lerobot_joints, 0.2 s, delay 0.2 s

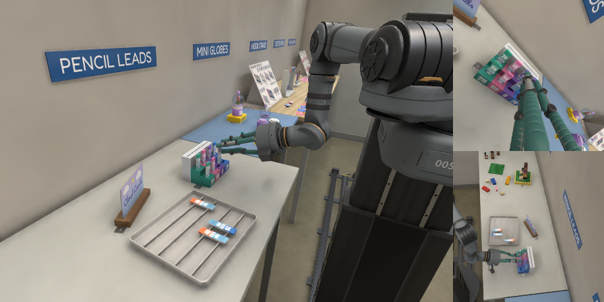R joints 48 105 81 108 -34 -88 -75, -93 -525 934, 0 -94 -35, 3 -35 94, 23. Torso joints 884. Base. Camera 639 -190 1293, -83 -36 -43, -43 90 5
{"j1.pos": 48.4, "j2.pos": 104.6, "j3.pos": 80.7, "j4.pos": 108.4, "j5.pos": -34.4, "j6.pos": -87.7, "j7.pos": -74.5, "grip.pos": 18, "t1.pos": 883.8, "forward.pos": 0.0, "left.pos": 0.0, "turn_left.pos": 0.0}

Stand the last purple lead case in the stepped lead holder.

{"j1.pos": 49.3, "j2.pos": 104.3, "j3.pos": 82.8, "j4.pos": 106.6, "j5.pos": -35.1, "j6.pos": -88.9, "j7.pos": -73.1, "grip.pos": 14, "t1.pos": 883.8, "forward.pos": 0.0, "left.pos": 0.0, "turn_left.pos": 0.0}
